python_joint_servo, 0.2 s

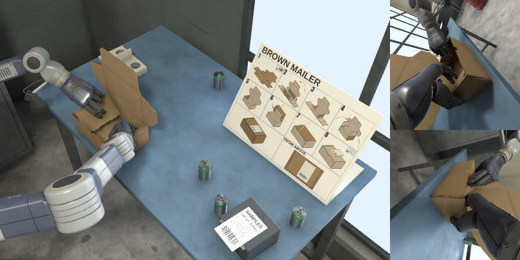R joints 34 103 -125 81 -15 13 64, 621 -100 843, 64 2 -77, -3 100 0, 3, tips 16 43 122, 22 62 123, 7 62 123, -10 44 56, -22 42 51. L joints 37 63 -67 78 82 -60 -68, 606 88 861, 48 -7 -88, -3 99 -10, 44, tips 15 -17 124, 24 -80 125, 6 -73 126, -10 -41 66, -22 -39 60. Torso joints 473. Base. Camera 185 -862 1864, 45 49 -75, 74 -67 0
right.servo_j([0.589, 1.792, -2.173, 1.409, -0.263, 0.233, 1.110])
right.gripper.move(0.003)
right.move_thumb(0.016, 0.043, 0.122)
right.move_index(0.022, 0.062, 0.123)
right.move_middle(0.007, 0.062, 0.123)
right.move_ring(-0.010, 0.044, 0.056)
right.move_little(-0.022, 0.042, 0.051)
left.servo_j([0.639, 1.106, -1.164, 1.362, 1.430, -1.045, -1.190])
left.gripper.move(0.044)
left.move_thumb(0.015, -0.017, 0.124)
left.move_index(0.024, -0.080, 0.125)
left.move_middle(0.006, -0.073, 0.126)
left.move_ring(-0.010, -0.041, 0.066)
left.move_little(-0.022, -0.039, 0.060)
torso.move(0.473)
base.move(0.000, 0.000, 0.000)

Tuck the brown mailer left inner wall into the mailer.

right.servo_j([0.583, 1.759, -2.178, 1.384, -0.267, 0.244, 1.101])
right.gripper.move(0.000)
right.move_thumb(0.021, 0.076, 0.102)
right.move_index(0.021, 0.054, 0.120)
right.move_middle(0.005, 0.047, 0.117)
right.move_ring(-0.011, 0.043, 0.056)
left.servo_j([0.624, 1.115, -1.193, 1.349, 1.372, -1.035, -1.182])
left.gripper.move(0.041)
left.move_thumb(0.015, -0.020, 0.124)
left.move_index(0.024, -0.078, 0.125)
left.move_middle(0.006, -0.068, 0.126)
left.move_little(-0.021, -0.039, 0.059)
torso.move(0.472)
